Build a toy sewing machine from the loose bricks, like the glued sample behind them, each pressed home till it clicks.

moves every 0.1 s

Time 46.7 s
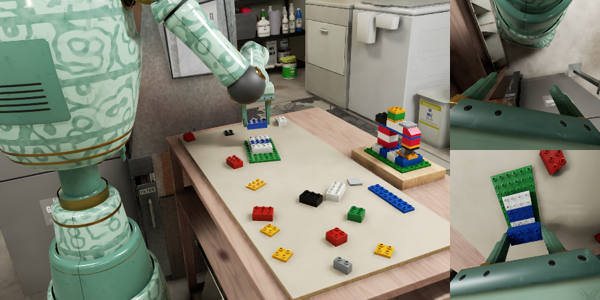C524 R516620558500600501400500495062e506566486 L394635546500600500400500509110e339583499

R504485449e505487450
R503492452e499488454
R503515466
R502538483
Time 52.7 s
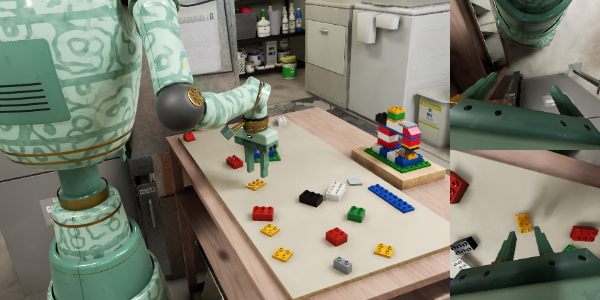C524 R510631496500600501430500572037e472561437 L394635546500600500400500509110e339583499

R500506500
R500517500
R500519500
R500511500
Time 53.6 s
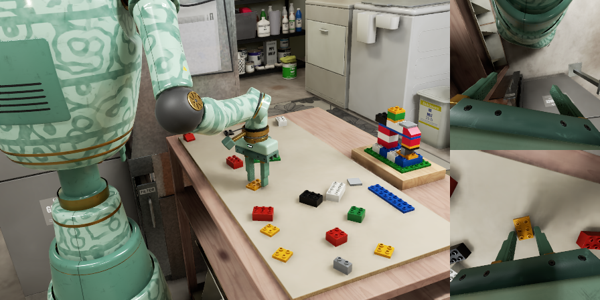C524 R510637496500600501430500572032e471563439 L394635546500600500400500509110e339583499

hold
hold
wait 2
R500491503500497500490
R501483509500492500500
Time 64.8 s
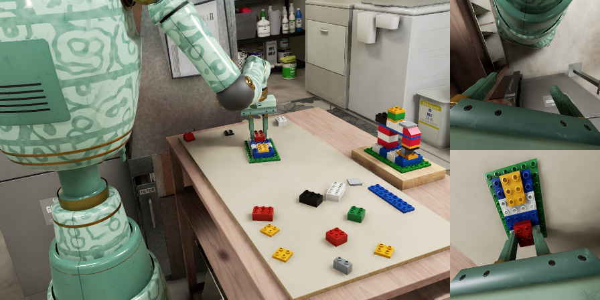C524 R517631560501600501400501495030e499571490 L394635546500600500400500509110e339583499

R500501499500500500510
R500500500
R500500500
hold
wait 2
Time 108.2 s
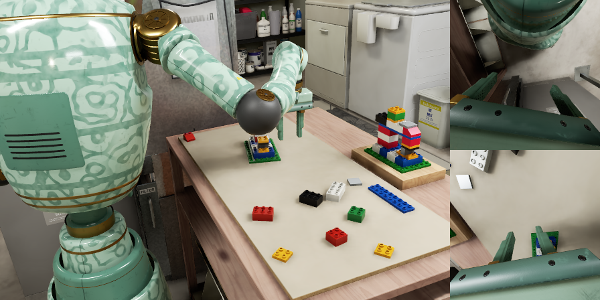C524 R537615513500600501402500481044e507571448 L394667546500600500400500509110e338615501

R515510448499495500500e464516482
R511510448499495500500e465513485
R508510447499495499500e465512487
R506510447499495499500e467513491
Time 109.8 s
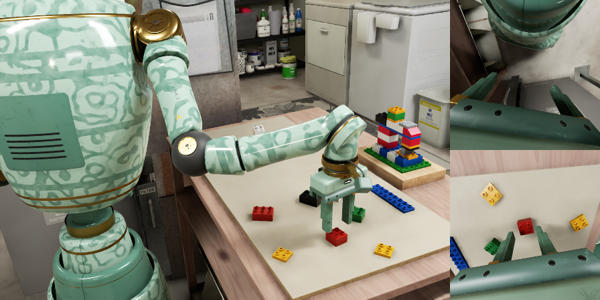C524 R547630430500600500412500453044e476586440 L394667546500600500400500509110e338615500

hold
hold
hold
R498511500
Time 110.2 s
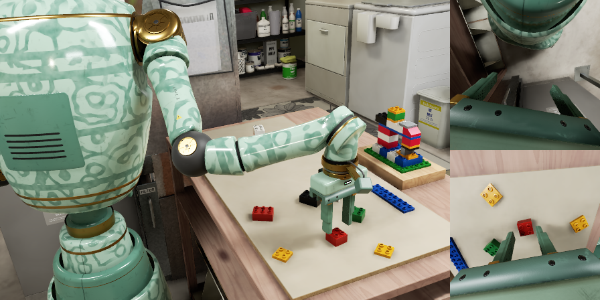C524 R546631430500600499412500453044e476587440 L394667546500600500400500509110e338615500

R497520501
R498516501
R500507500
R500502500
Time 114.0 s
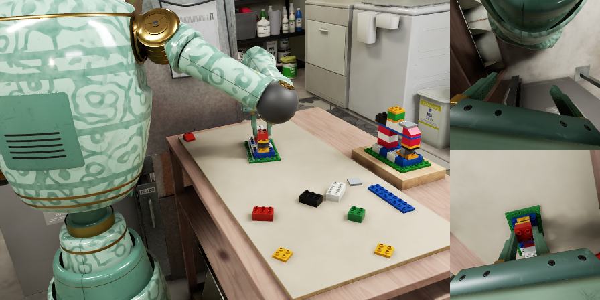C524 R518621539501600500400501496030e521572467 L394667546500600500400500509110e338614501

hold
hold
R502501501500501500500
R503501501
R501501501
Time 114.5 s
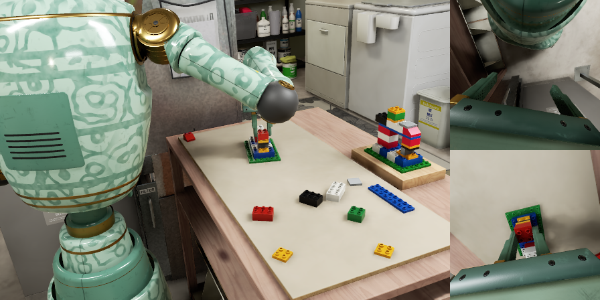C524 R518621539500600500400500497030e521571467 L394667546500600500400500509110e338614501

R499500500
R500500499
R501501499501500500500
R501504500
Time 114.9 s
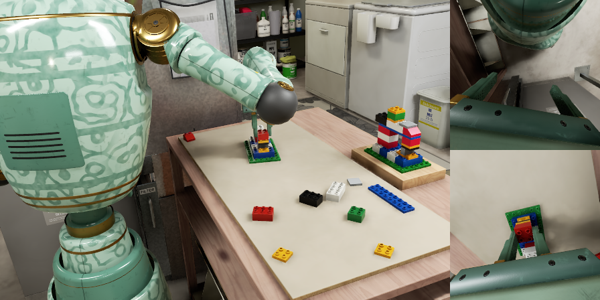C524 R518621539501600501400501496030e521572466 L394667546500600500400500509110e338614501

R500508501
R500511501
R500512500
hold
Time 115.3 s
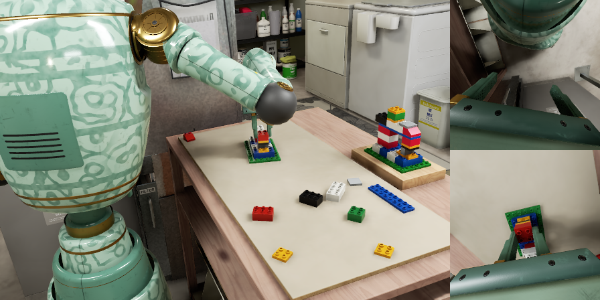C524 R518622539501600501400501496030e521572467 L394667546500600500400500509110e338614501

hold
R500508500
R500504500
R500502500
R500501500500500500510
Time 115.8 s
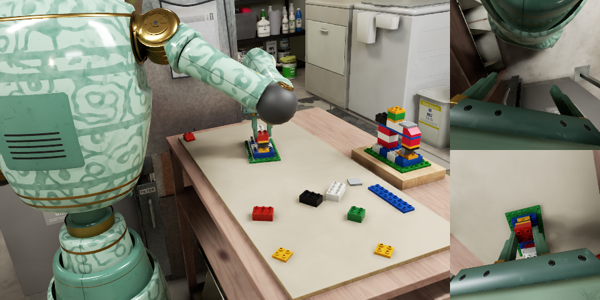C524 R518622539501600501400501496030e521572467 L394667546500600500400500509110e338614501

hold
hold
hold
hold
hold
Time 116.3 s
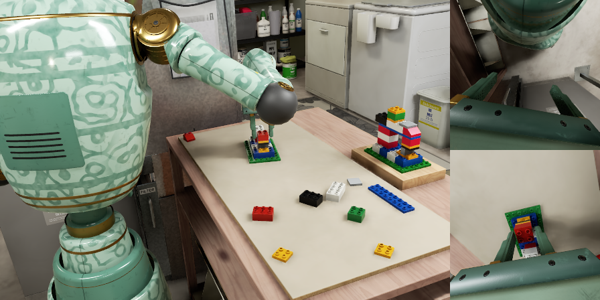C524 R518622539501600501400501496040e521572467 L394667546500600500400500509110e338614501

R500490500500497500500e502497501
R500478499500493500500e506490501
R500467498500488500500e509484500
R500462496500485500500e510479499
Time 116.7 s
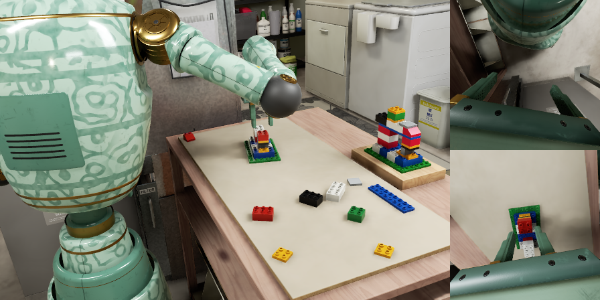C524 R519611538501600501401501483040e523568467 L394667546500600500400500509110e338614501

R500474497499490500500e511475499
Re509477499
Re507479499
R500500500500500500500e506479498
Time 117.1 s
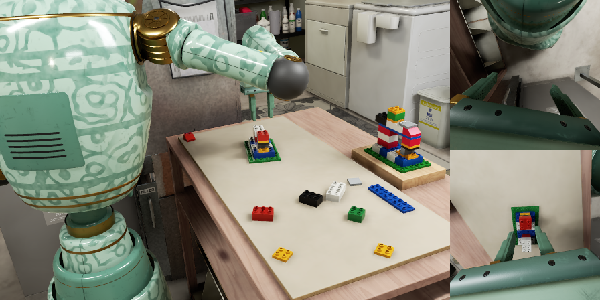C524 R519607538500600500403501477040e527558466 L394667546500600500400500509110e338614501

Re506477498
R500499496500498500503e503480495
R504499479500492500500e490491477
R510501460500485500500
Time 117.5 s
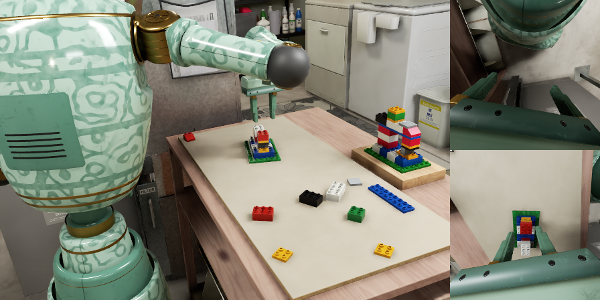C524 R520607532501600501405501468043e526551462 L394667546500600500400500509110e338614501

R512506450500482500500
R511512449500482500500
R510515449500482500500
R509516449499482500500
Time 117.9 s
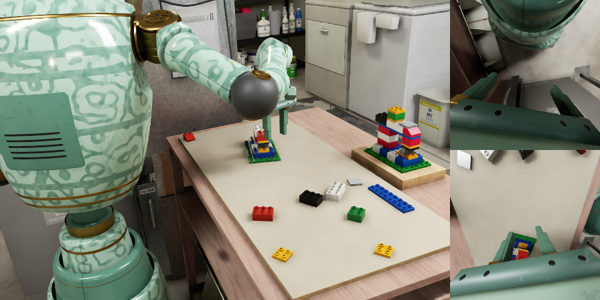C524 R526612509500600501418501443043e508559441 L394667546500600500400500509110e338614501

R505516448499482499500e447523475
R500516448500482499500e442524479
R493517449499482500500e441520483
R488517450499481500500e441520491
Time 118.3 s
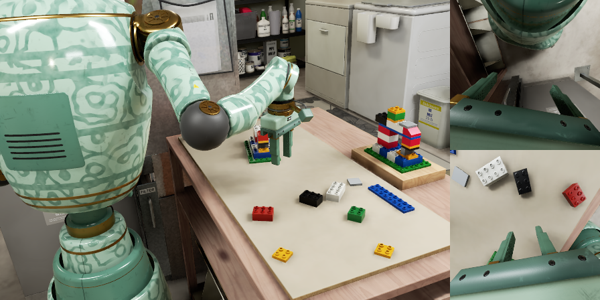C524 R525619486500600500436500423043e483568431 L394667546500600500400500509110e338615501

R481516452499481500500
R476516455500482499500
R473515457500482499500
R472515459499482500500e443511511
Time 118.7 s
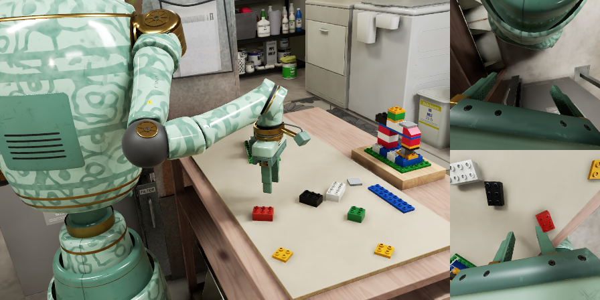C524 R515626465501600501460501408043e455575430 L394667546500600500400500509110e338615501

R478515467499481500500e456512514
R485515478499482500500e473506510
R492509489499489500500e487499503
hold
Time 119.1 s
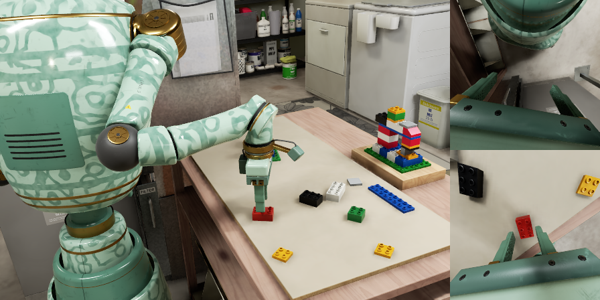C524 R510630457501600500480500402043e441577434 L394667546500600500400500509110e338614501

R500500500
hold
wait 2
R501511500e500502501
R502520499500500499500e500503502
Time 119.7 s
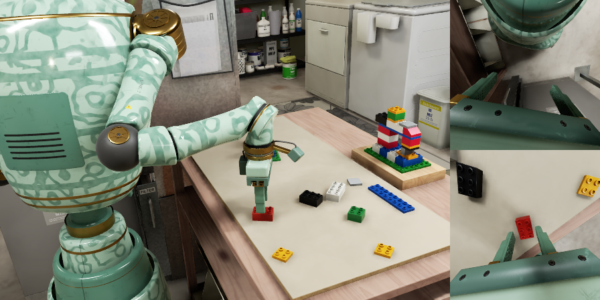C524 R510632457501600499480500402043e441577434 L394667546500600500400500509110e338614501

R501516499e500501501
R500507500e501497498
hold
R500500500
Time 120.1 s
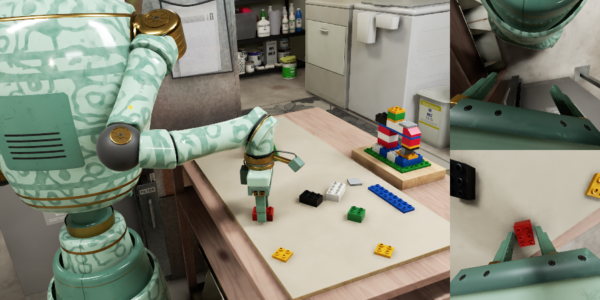C524 R510637457501600499480500402043e441577433 L394667546500600500400500509110e338615501

hold
R500500500500501500480
hold
hold
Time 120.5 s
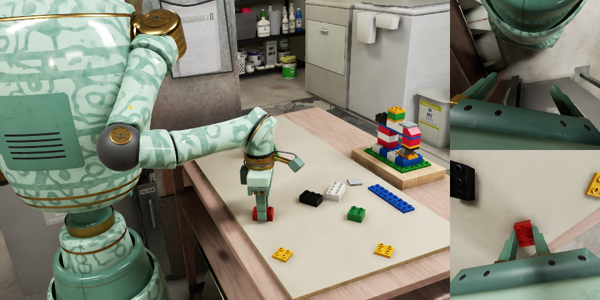C524 R510637457501600499479500402031e441577434 L394667546500600500400500509110e338615501

hold
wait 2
R501490501500502500490
R504480505500505500500
R511475514500510500500e521492491
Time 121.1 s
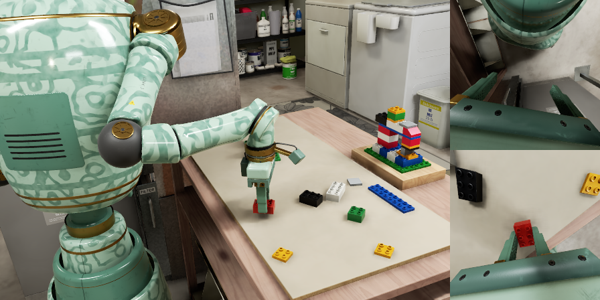C524 R511631459502600499473500404030e443574431 L394667546500600500400500509110e338615501

R519475524500514501500e532505496
R526480532500515501500e545509499
R530486536500515500500e553502498
R530489538500515500500e557494498
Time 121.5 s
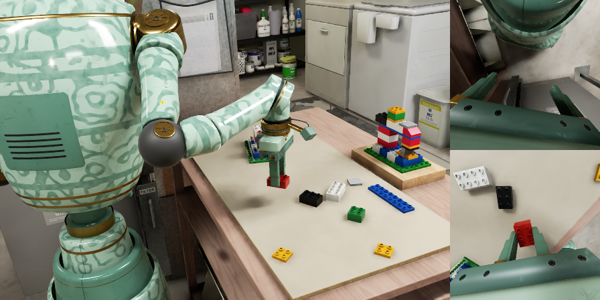C524 R523623474501600499452499412030e462576430 L394667546500600500400500509110e338614501

R527491541501516500500e556493503
R521491544501516500500e551501512
R516491546501515500500e548501516
R510490548500515500500e549495517
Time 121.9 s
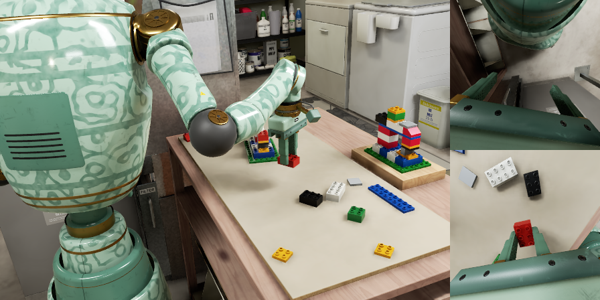C524 R531620494501600499433500426030e486574435 L394667546500600500400500509110e338614501

R505490548500516500500
R500491549501516500500
R496491549501516500500
R492490548501516500500e541486528
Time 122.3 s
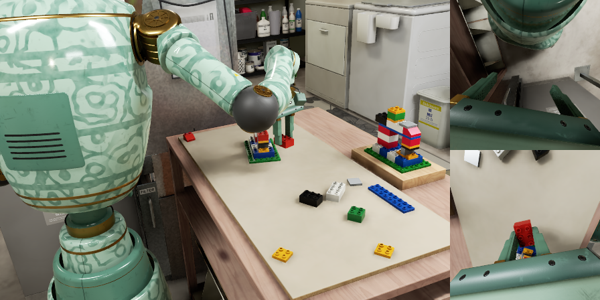C524 R530616516501600499417500444030e508567445 L394667546500600500400500509110e338615501

R490490548501515500500e539486533
R488491548501515500500e538483537
R487491548501516500500e536480541
R487491547501516501500e532480544
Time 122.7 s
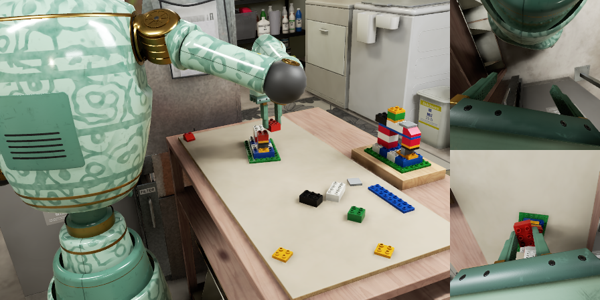C524 R524612537501600499406501465030e525559463 L394667546500600500400500509110e338614501

R487493547501515501500
R487499548501515500500
R487506545501516500500
R491516532501515500500
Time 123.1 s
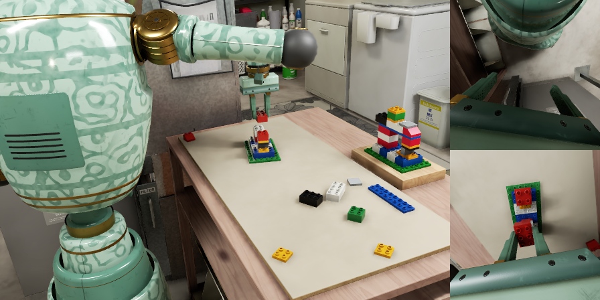C524 R518613557501600499401501488030e535547486 L394667546500600500400500509110e338615501

R496523518502512500500
R498520508502507500500
R499512502
R500505500
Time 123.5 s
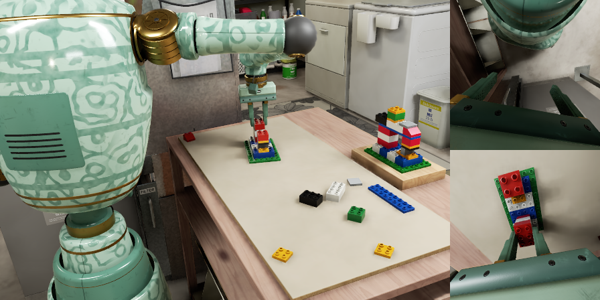C524 R517621560501600500400501496030e537542495 L394667546500600500400500509110e338615501

hold
hold
R501500501500500501500
hold
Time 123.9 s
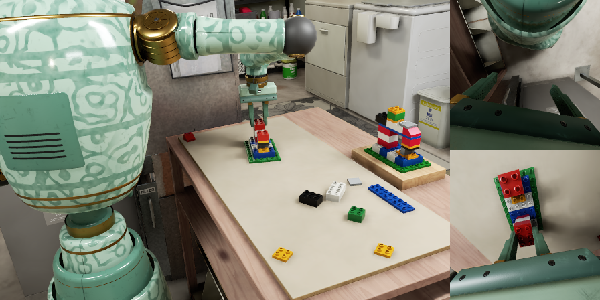C524 R518621560500600500400500496030e537542495 L394667546500600500400500509110e338615501

R499501500
R498501499
R500501499
R501502499
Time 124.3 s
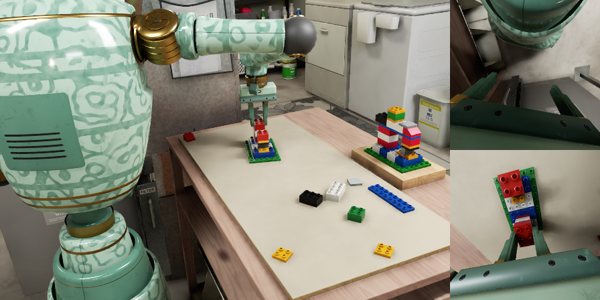C524 R518621560500600500400500496030e537542495 L394667546500600500400500509110e338615501

R500506500
R500510500
R500513500
R500516499
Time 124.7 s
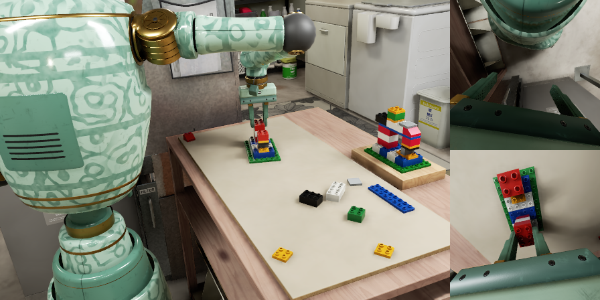C524 R517622560501600500400501496030e537541496 L394667546500600500400500509110e338614501

R500517499
hold
hold
R500510499
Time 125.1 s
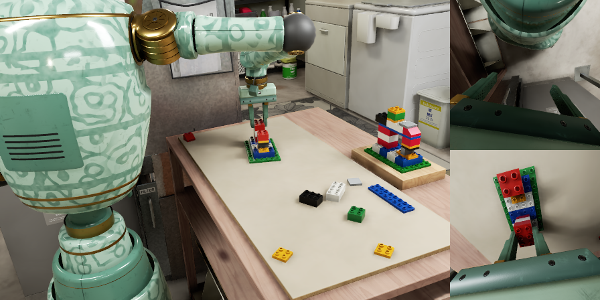C524 R517622560501600500400501496030e537541496 L394667546500600500400500509110e338615501

R500504499
R500502499
R500501500500500501510
hold
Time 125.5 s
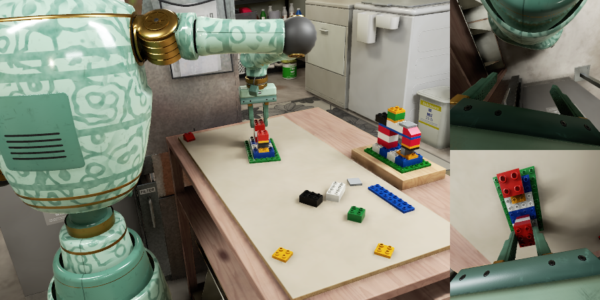C524 R518622560500600500400500496041e537542495 L394667546500600500400500509110e338615501

hold
hold
R499499499
hold
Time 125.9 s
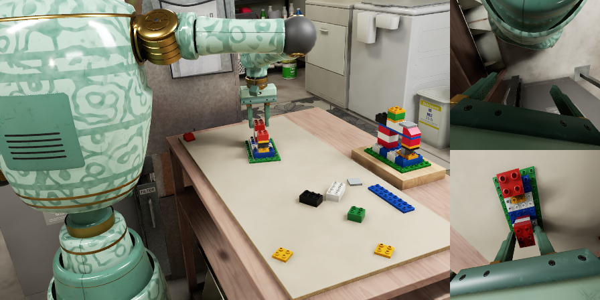C524 R517622560500600500400500496040e537542495 L394667546500600500400500509110e338615501

hold
hold
R500490500500499500500
R500478499
R500467498500498500500
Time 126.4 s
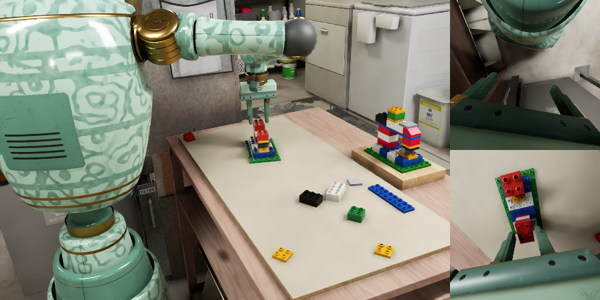C524 R518617560500600500400500495040e537543493 L394667546500600500400500509110e338615501

R503461495500497500500
R513472481499497500500
R523489467499497500503e488525462
R528502461500496500500e483526457
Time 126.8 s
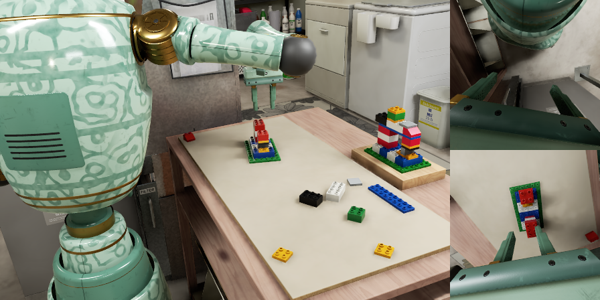C524 R523606553500600500400500491043e534552481 L394667546500600500400500509110e338615501

R529509459500496500500
R530511458499497499500
R530511458499497499500
R530511458500497499500
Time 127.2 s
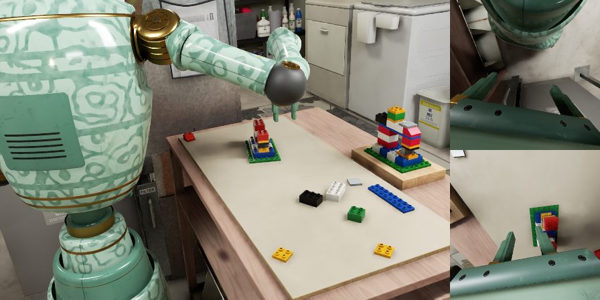C524 R537610535500600501401500485043e524562464 L394667546500600500400500509110e338615501

R530512458500497499500
R530512458499497500500
R530512459499497500500e481517488
R530511459499496499500
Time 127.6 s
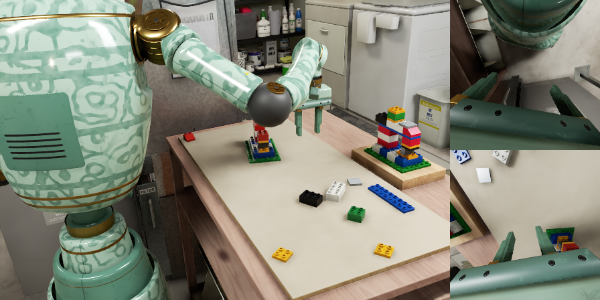C524 R550615517500600501402500481043e515570455 L394667546500600500400500509110e338615501

R530511458500496499500
R530511458500497499500
R530512458500497499500
R530512459499497499500e494512504
